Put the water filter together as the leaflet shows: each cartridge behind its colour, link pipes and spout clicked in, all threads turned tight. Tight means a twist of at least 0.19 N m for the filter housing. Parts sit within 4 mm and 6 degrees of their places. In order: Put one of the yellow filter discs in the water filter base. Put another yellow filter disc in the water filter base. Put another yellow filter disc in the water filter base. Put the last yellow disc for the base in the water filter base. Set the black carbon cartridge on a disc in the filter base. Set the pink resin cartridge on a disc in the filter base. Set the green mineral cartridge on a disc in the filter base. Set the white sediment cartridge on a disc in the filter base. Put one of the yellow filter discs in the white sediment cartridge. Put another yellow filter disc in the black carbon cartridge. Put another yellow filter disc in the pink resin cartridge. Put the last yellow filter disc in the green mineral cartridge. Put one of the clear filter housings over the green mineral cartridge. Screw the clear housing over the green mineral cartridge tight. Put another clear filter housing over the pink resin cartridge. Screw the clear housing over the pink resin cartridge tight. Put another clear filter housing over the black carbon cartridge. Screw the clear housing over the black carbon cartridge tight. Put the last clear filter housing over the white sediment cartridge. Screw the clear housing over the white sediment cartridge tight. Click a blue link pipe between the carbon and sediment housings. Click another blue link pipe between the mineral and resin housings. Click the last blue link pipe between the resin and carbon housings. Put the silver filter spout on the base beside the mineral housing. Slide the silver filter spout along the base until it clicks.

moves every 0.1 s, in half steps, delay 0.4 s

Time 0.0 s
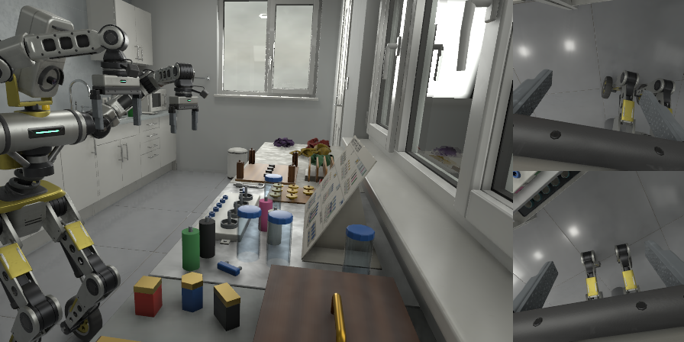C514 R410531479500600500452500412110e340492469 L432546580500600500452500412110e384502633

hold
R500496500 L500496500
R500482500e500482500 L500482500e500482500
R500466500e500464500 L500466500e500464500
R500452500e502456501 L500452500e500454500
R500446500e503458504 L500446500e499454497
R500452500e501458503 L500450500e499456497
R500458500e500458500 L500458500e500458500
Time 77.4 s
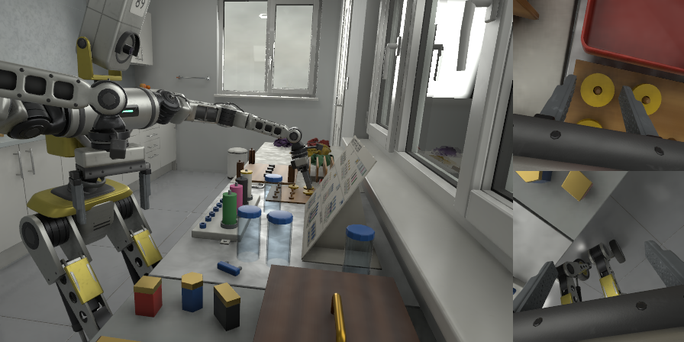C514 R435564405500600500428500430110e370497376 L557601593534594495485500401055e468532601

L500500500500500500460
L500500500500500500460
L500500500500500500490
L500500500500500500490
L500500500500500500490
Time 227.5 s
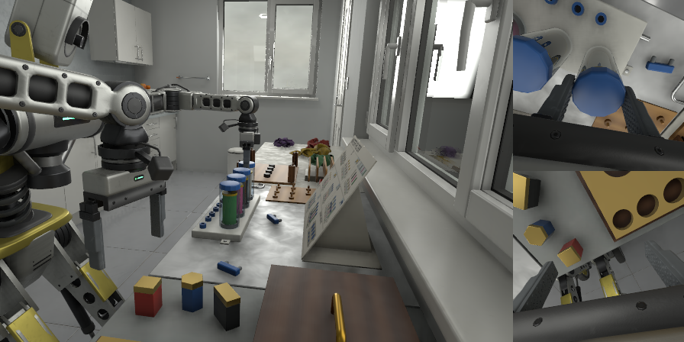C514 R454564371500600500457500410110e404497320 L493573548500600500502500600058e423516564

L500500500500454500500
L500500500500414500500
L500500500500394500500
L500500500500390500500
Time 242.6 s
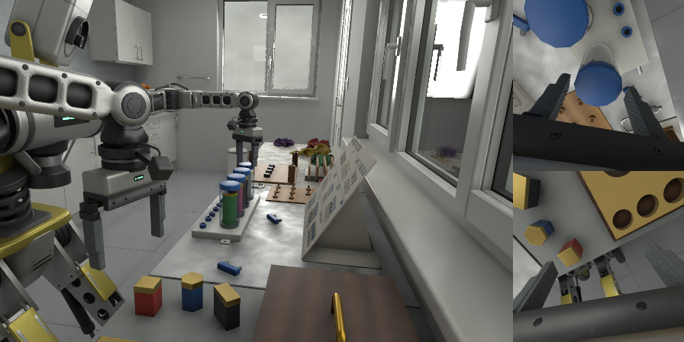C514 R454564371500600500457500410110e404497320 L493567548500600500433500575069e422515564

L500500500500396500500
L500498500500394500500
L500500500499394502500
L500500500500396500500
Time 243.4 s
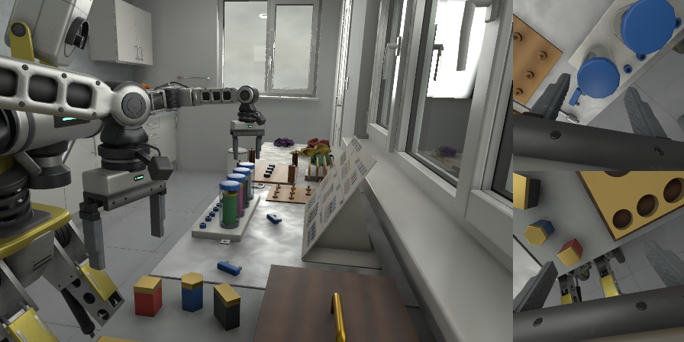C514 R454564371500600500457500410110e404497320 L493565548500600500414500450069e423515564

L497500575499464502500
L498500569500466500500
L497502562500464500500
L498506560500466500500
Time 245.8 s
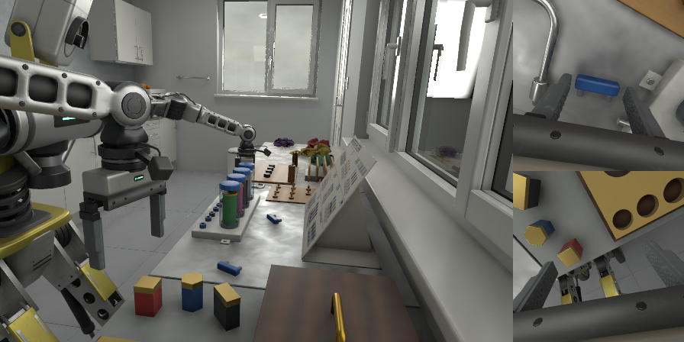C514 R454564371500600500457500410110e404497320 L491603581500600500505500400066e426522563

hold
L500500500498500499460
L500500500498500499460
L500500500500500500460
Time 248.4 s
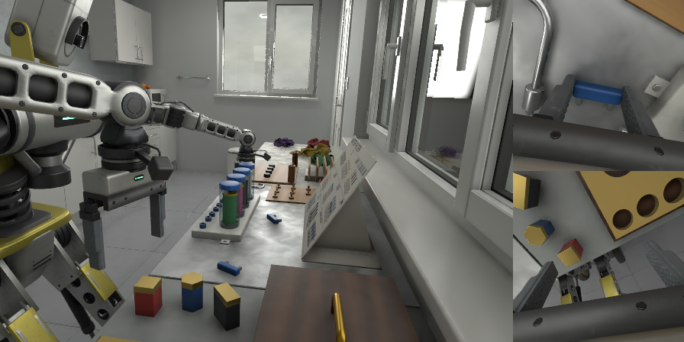C514 R454564371500600500457500410110e404497320 L491606581500600499505499400057e424531563

Le499520497
Le497522496
Le497524496
Le494524495
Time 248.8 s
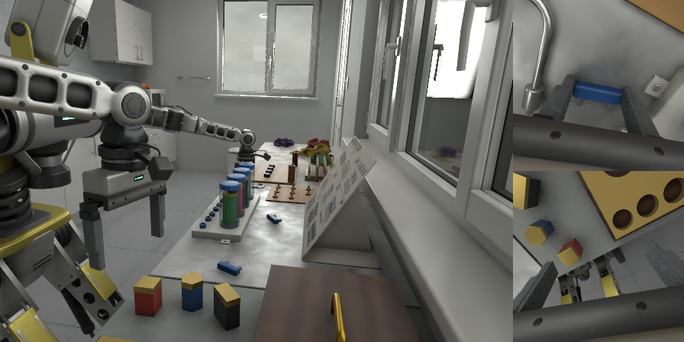C514 R454564371500600500457500410110e404497320 L491606581500600500505500400057e423534563

Le495526493
L500500500e500528491
Le501530489
Le502530488
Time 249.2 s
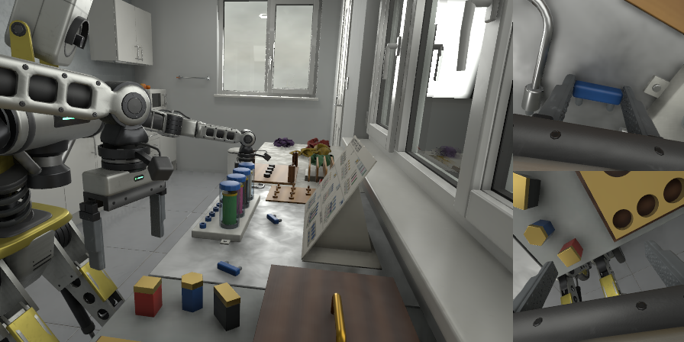C514 R454564371500600500457500410110e404497320 L491606581500600500505500400057e422540562

Le503532486
L500496500e503530486
L498468499e499508497
L495438497
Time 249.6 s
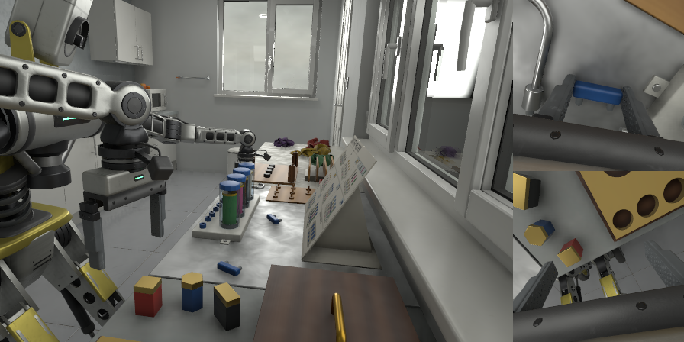C514 R454564371500600500457500410110e404497320 L491606581500600499505499400057e422546560

L474420484
L455424470
L458448465499502493500e431478529
L473472466498506483500e438506515
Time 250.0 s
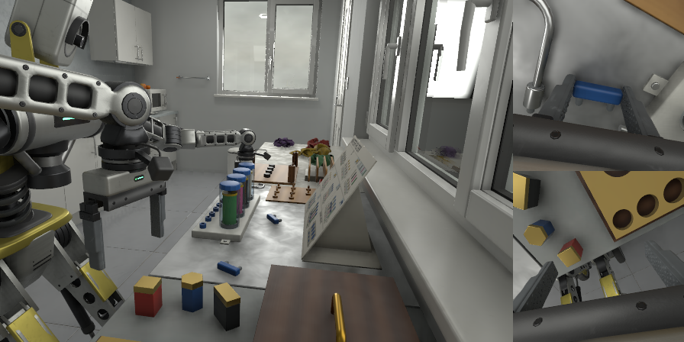C514 R454564371500600500457500410110e404497320 L491601581500600500505500400057e422548560

L482488470499506477500e437528504
L488494476500506469500e436544494
L492500480501506464500
L496502482500504462500
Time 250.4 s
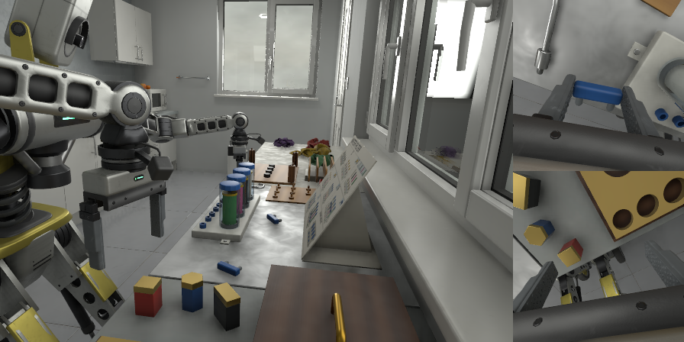C514 R454564371500600500457500410110e404497320 L484588575505600500504500400057e409545565

L497500480498504461500
L497500480498504461500
L497500480499504463500
L497500480499504463500
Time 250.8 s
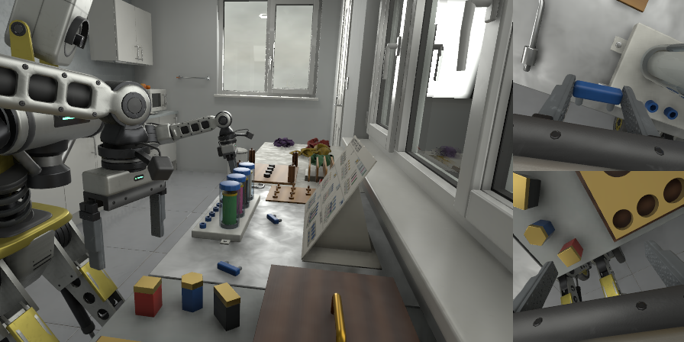C514 R454564371500600500457500410110e404497320 L482587570525597500499500400057e399553563

L497498480498504461500
L498496478498504461500
L497496476498504461500
L497496476497504462500
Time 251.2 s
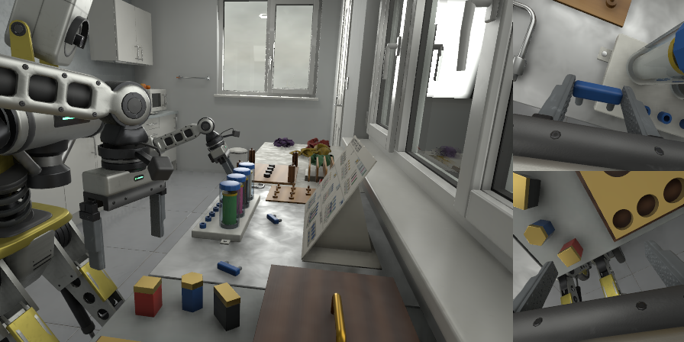C514 R454564371500600500457500410110e404497320 L481587566551586498496500400057e387566555

L497496476495504461500
L496496473495504461500
L494496472495504461500
L493494469495504461500
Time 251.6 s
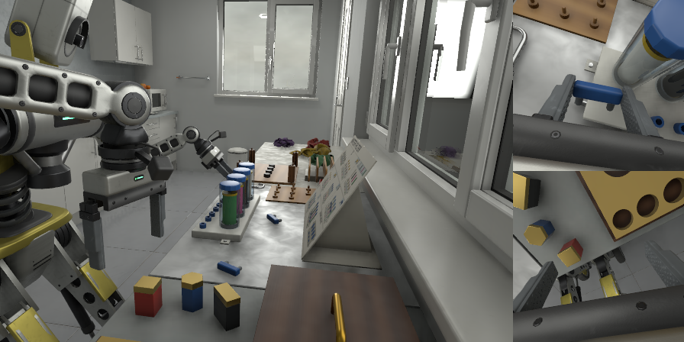C514 R454564371500600500457500410110e404497320 L480586561576565495493500400057e375579539

L492494467496504460500
L490494463496504460500
L490496459494504463500
L488496453495506466500
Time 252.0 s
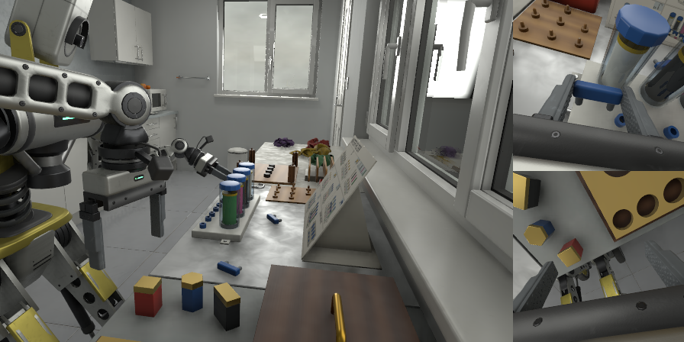C514 R454564371500600500457500410110e404497320 L479585556589544491490499400057e370584529

L488502453498504470500
L491518461498502478500
L496526473497502487500
L497516487
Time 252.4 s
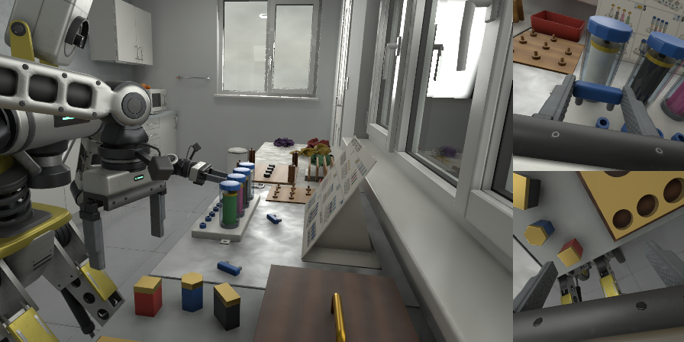C514 R454564371500600500457500410110e404497320 L477584547598513487487499401057e366589509

hold
hold
hold
L500512500
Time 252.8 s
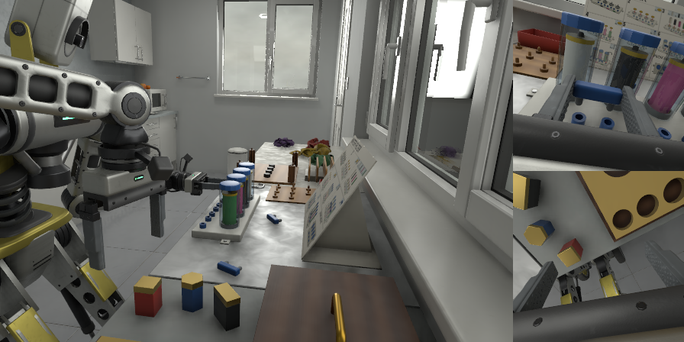C514 R454564371500600500457500410110e404497320 L475587540599499486486499401057e368591499

L501524498e496500503
L501530498e491496509
L500528500e494498508
L499522502
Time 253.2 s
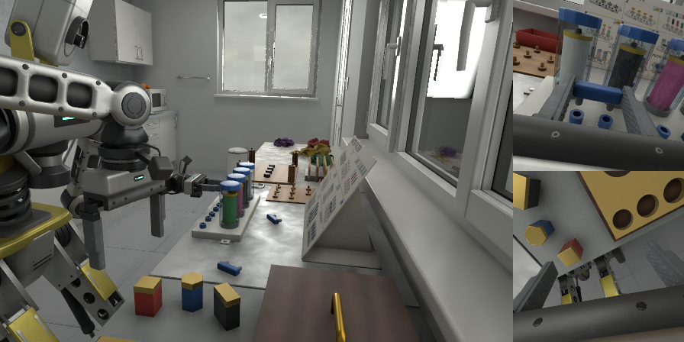C514 R454564371500600500457500410110e404497320 L475587539599499485485500401057e368591499

L500514500
L500508500
hold
hold
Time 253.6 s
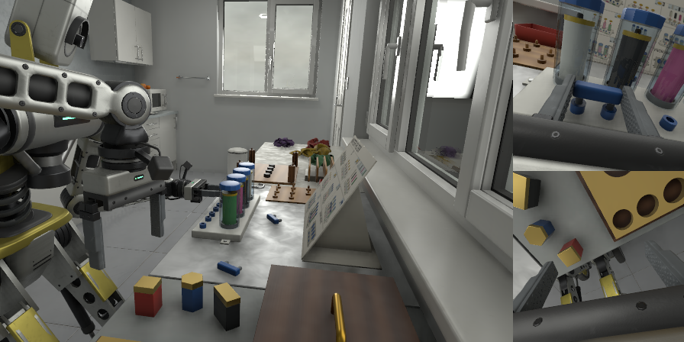C514 R454564371500600500457500410110e404497320 L475593539599499485485500401057e367591500

L500514500
L500522500
L500528500
L500532500
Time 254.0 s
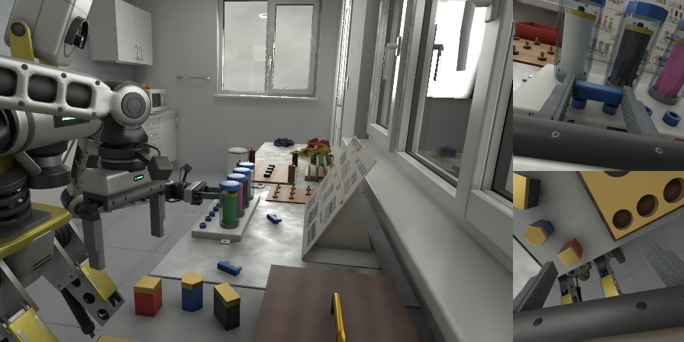C514 R454564371500600500457500410110e404497320 L475594539599499485485500401057e367591499

L499532502
hold
L500524500
L500514500
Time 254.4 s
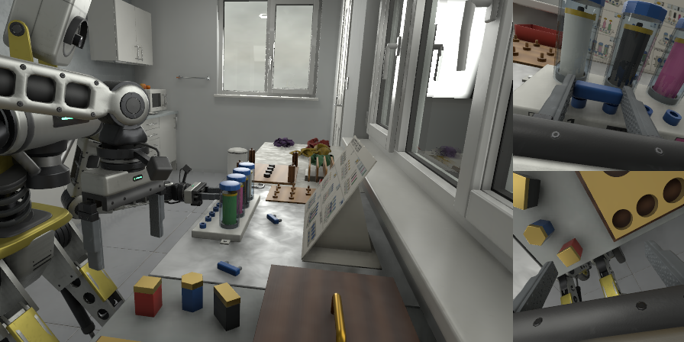C514 R454564370500600500457500410110e404497320 L475594539599496485485500401057e368591499

L500506500
L499500502
L499498502
hold
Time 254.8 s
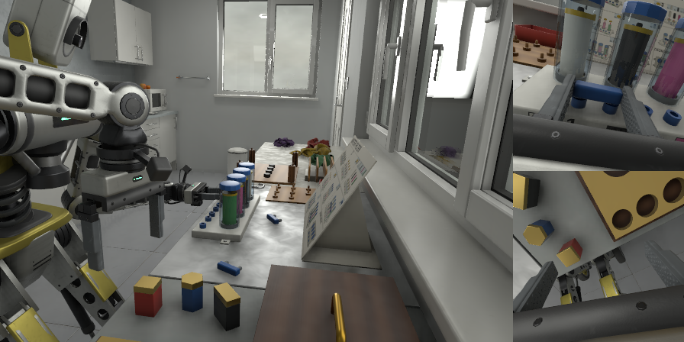C514 R454564371500600500457500410110e404497320 L475594539599497485485500401057e368591499

hold
L499500502
L499500502499500502511
L499502502
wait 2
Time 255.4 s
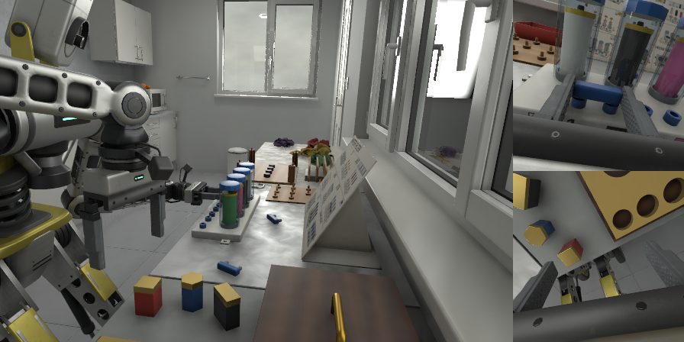C514 R454564371500600500457500410110e404497320 L475594539599499485485500401057e367591499

L501494498
L501466498
L500436496502500501500
L502414479503504504500
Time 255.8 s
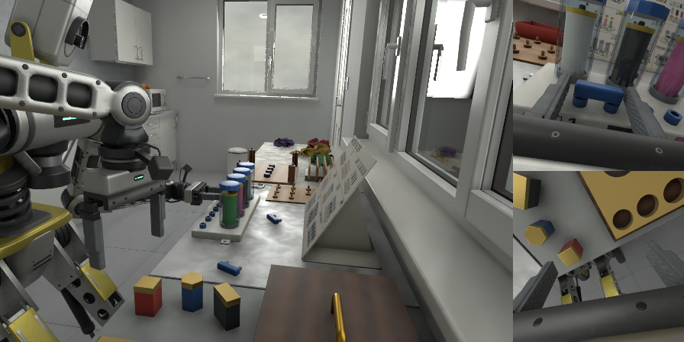C514 R454564371500600500457500410110e404497320 L475595539599499485485500401068e367591499

L505406460503510508507
L506404449502514510500
L507410443503518513500
L507432434503524515500
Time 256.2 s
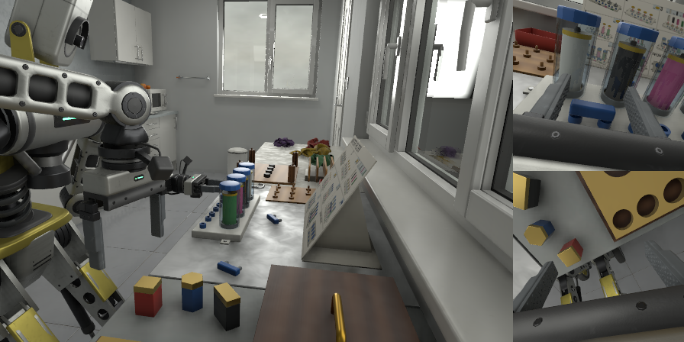C514 R454564371500600500457500410110e404497320 L475583538599501484484500401068e364589503

L508460428506528519500
L508484428507530522500
L506496431510530521500
L504502437511530522500
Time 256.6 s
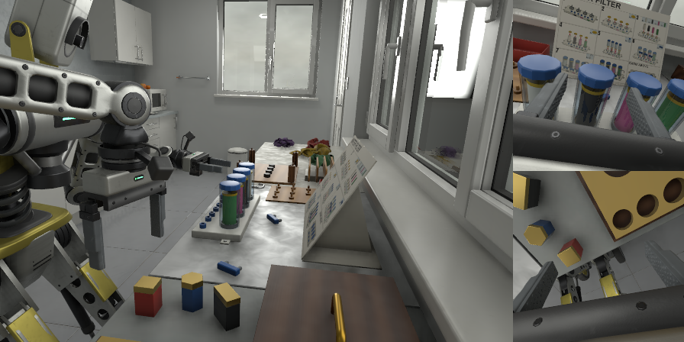C514 R454564371500600500457500410110e404497320 L477565525595511471471501404075e361585518

L502502440512532520500
L503502443512532520500
L503502445513532518500
L501502446516530517500
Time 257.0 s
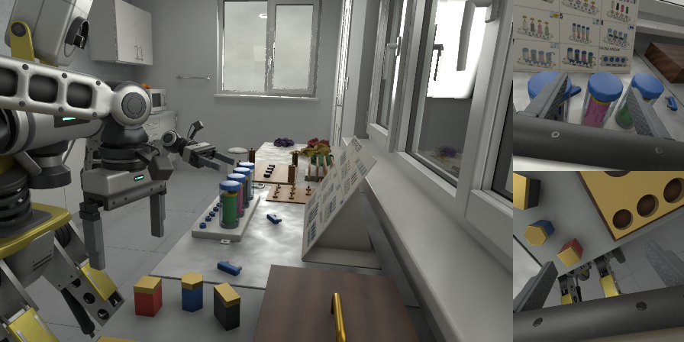C514 R454564371500600500457500410110e404497320 L479563510584528453451501413075e369581533

L500502448516530517500
L501502451517530515500
L500502453517532515500
L500500453519532515500
